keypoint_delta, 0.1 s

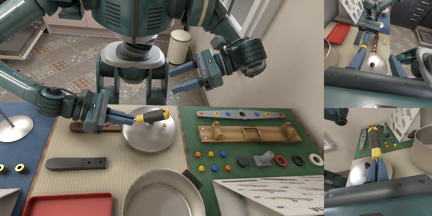R -39 450 334, 95 32 7, 7 0 -100, 5. L 81 336 399, -86 50 -6, -7 0 100, 60. Base. Camera 584, 10 75 65, 99 -13 0

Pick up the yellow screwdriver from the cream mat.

R471489534506478498506478508 L492505501500500498501500499 B500500500
